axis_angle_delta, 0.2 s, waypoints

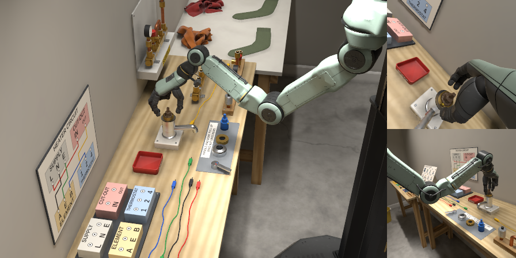R 653 -362 155, 0 0 -100, 99 -11 0, 60, tips 19 17 149, 30 95 150, 8 96 150, -13 48 79. Base. Camera 866 1448 1471, -14 -78 -61, -98 18 -1

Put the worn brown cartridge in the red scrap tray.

position: -0.1 0.0 -0.4; rotation: -0.57 -0.77 -0.28 0.3; thumb: 0.0 0.0 0.0; index: 0.0 0.1 0.0; middle: 0.0 0.1 0.0; ring: 0.0 0.0 0.0
base: 0.0 0.0 0.0
